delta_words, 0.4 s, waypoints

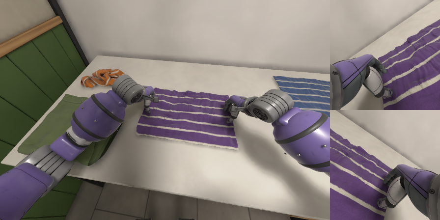R 275 455 330, -5 100 3, 15 -2 99, 50, tips 15 14 124, 21 79 125, 4 79 125, -13 79 122. L -68 455 383, 6 100 1, -15 2 -99, 49, tips 15 -15 125, 21 -79 125, 4 -79 126, -13 -80 121. Base. Head 0 52. Camera 1279, 0 79 62, 100 0 0

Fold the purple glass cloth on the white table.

R down 10 open 1t500500500i500500500m500500500r500500500 L left 1 down 10 open 1t500500500i500500500m500500500r500500500 E500501
